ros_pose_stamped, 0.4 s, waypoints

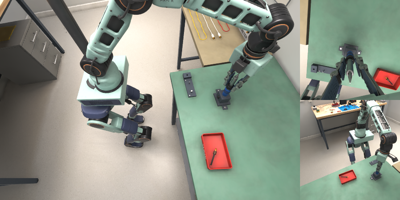R 584 -80 133, -1 0 -100, 59 -81 0, 27. Base. Camera 313 -434 696, -11 46 -88, 99 2 -11
pose: {position: {x: 0.5842, y: -0.0803, z: 0.1333}, orientation: {x: -0.950, y: -0.312, z: 0.004, w: 0.001}}
gripper: {position: 0.0268}
base: {forward: 0.0000, left: 0.0000, turn_left: 0.000}

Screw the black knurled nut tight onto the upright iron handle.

pose: {position: {x: 0.5834, y: -0.0781, z: 0.1333}, orientation: {x: -0.991, y: 0.136, z: 0.003, w: -0.005}}
gripper: {position: 0.0149}
base: {forward: -0.0001, left: 0.0000, turn_left: 0.000}
